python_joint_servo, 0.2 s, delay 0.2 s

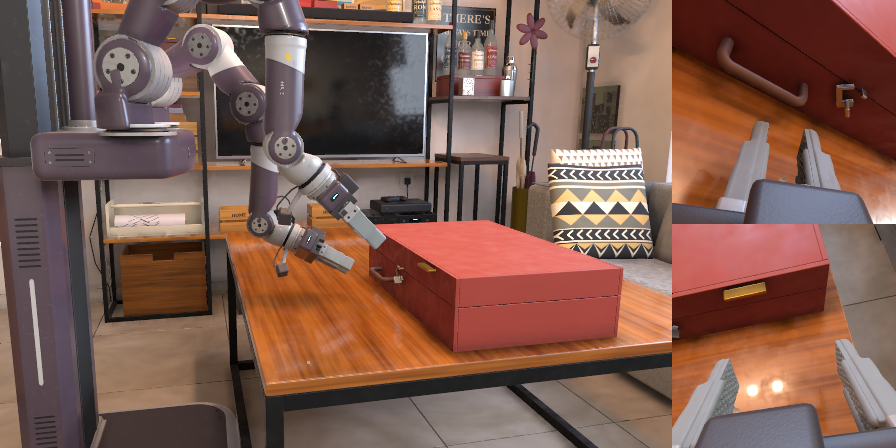R joints 16 25 53 105 -15 -47 0, 461 -258 217, 70 0 -71, -1 -100 -1, 80. L joints -24 61 67 56 9 -67 30, 490 38 81, 86 -21 -45, 1 -90 44, 26. Torso joints 633. Base. Camera 177 -1238 423, 22 96 -18, 98 -22 0
right.servo_j([0.275, 0.433, 0.922, 1.826, -0.268, -0.816, -0.002])
right.gripper.move(0.080)
left.servo_j([-0.410, 1.068, 1.167, 0.980, 0.163, -1.172, 0.532])
left.gripper.move(0.026)
torso.move(0.633)
base.move(0.000, 0.000, 0.000)

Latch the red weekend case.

right.servo_j([0.335, 0.376, 0.924, 1.892, -0.319, -0.808, -0.016])
left.servo_j([-0.488, 1.184, 1.110, 0.866, 0.189, -1.191, 0.682])
